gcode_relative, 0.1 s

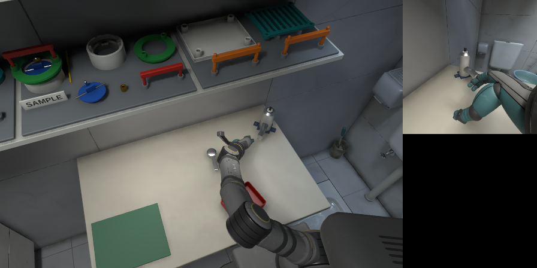R 548 1 88, 64 -3 -77, -3 -100 1, 57, tips 13 5 104, 17 74 105, 3 74 105. Base. Camera -10 374 1053, 54 -21 -81, -34 -94 1

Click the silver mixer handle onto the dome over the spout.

G91 G1 X-5.8 Y16.9 Z-6.0 A-0.3 B0.3 C2.1 S57.7
